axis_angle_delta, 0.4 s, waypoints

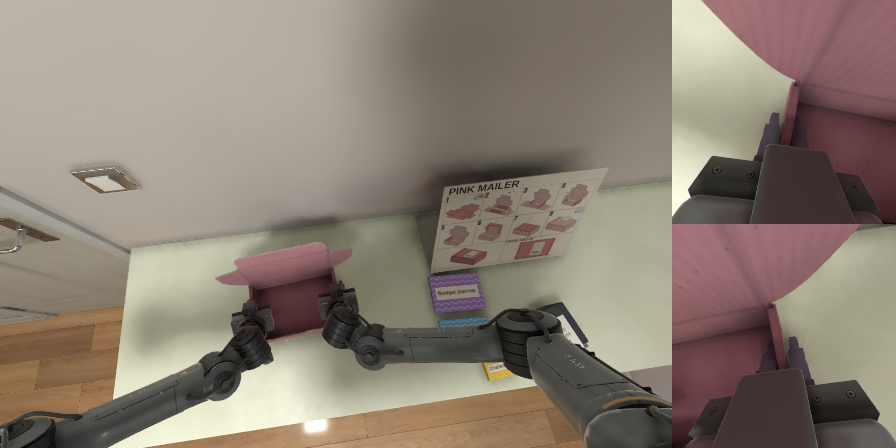R 384 -46 49, 57 -7 -82, -3 -100 6, 16. L 385 184 48, 58 9 -81, 5 -100 -8, 16. Base. Head -12 68. Camera 217 -11 928, 37 -8 -92, -21 -98 0

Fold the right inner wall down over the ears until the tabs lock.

right position: -0.1 -0.4 -0.2; rotation: -0.71 0.13 -0.69 2.1; gripper: 1.3
left position: -0.2 -0.3 -0.1; rotation: 0.61 -0.01 0.79 1.2; gripper: 1.4
base: -3.0 -8.4 3.1
